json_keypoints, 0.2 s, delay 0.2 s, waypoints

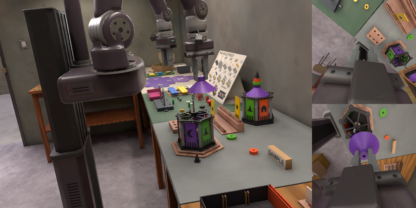R 342 -48 289, 1 -1 -100, 100 -4 1, 24. L 291 331 298, 0 0 -100, 52 -85 0, 26. Base. Camera 84 -974 475, 9 96 -27, 99 -13 -11
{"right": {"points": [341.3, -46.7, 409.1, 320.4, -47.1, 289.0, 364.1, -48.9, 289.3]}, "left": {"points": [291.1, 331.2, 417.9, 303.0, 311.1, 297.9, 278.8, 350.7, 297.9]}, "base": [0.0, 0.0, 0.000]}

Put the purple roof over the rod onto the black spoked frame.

{"right": {"points": [324.0, 5.1, 374.2, 305.2, 5.6, 254.2, 342.3, 3.8, 254.1]}, "left": {"points": [291.2, 331.2, 417.8, 303.3, 311.4, 297.8, 278.9, 350.8, 297.8]}, "base": [-0.4, 0.1, 0.000]}
